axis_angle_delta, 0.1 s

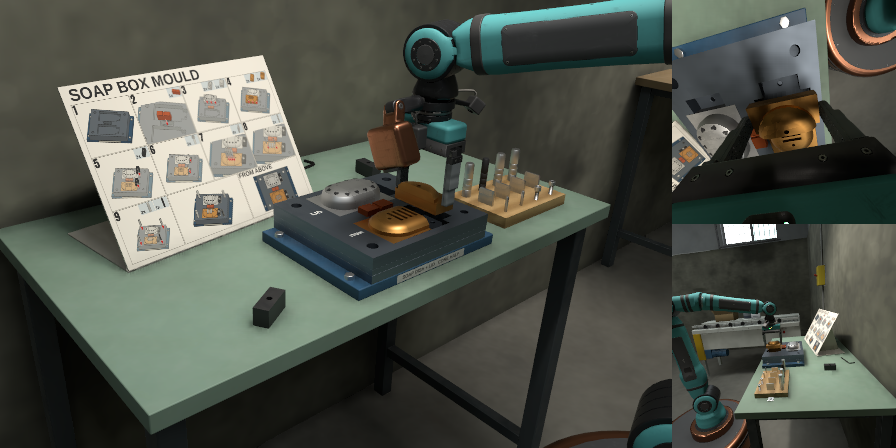R 510 97 935, 0 0 -100, -100 10 0, 92. Camera -72 929 1332, 62 -66 -42, -72 -69 3

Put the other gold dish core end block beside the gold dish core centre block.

position: 0.0 0.1 0.3; rotation: 0.61 -0.78 -0.15 0.2; gripper: 8.2
